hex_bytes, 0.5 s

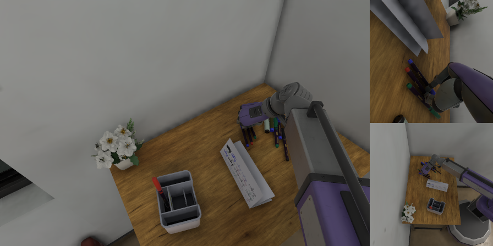R 186 619 517, 9 90 43, -99 11 -1, 0, tips 16 40 121, 22 55 121, 6 37 87, -8 31 78, -18 32 70. Camera 638, -6 75 66, 100 8 0

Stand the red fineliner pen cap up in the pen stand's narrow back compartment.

7FC80B81E7677FC844EEB7E97588097DC86E813800800800800800800800800800
